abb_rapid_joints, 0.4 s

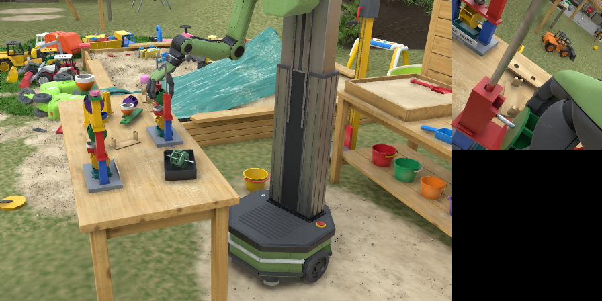R joints 3 12 104 -75 24, 492 -244 174, -4 4 -100, 94 -35 -5, 40, tips 16 18 124, 21 72 125, 4 74 125, -13 80 122. Torso joints 827. Base. Camera 1552 1247 776, -62 -66 -42, -73 68 1
MoveAbsJ [2.8,11.7,104.2,-74.6,23.7], vmax, fine, tool0;
g_MoveTo 40.4;
Set_thumb [16.5,17.9,124.3];
Set_index [20.9,72.4,125.4];
Set_middle [4.0,74.1,125.3];
Set_ring [-12.9,79.8,122.0];
Set_torso [827.4];
Set_base [0.0,0.0,0.0];

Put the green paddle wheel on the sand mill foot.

MoveAbsJ [2.8,11.7,104.2,-74.6,23.8], vmax, fine, tool0;
g_MoveTo 49.9;
Set_thumb [16.4,12.5,124.4];
Set_index [20.9,78.9,125.5];
Set_middle [3.9,79.8,125.3];
Set_ring [-12.9,85.2,122.0];
Set_base [0.1,0.0,0.0];
